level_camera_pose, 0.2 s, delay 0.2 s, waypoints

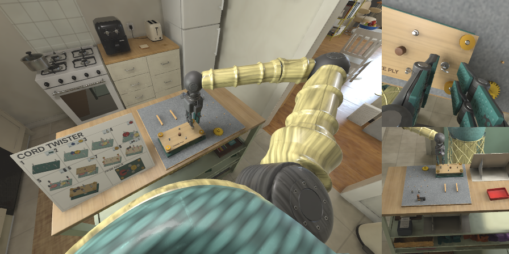R 12 552 519, 0 100 0, 86 0 50, 30. Base. Head -36 50. Camera 1595, 0 76 65, 100 0 0
R503638380500600500586500550030 B500500500 E500500

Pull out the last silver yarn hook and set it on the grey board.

R503649380500600500586500551030
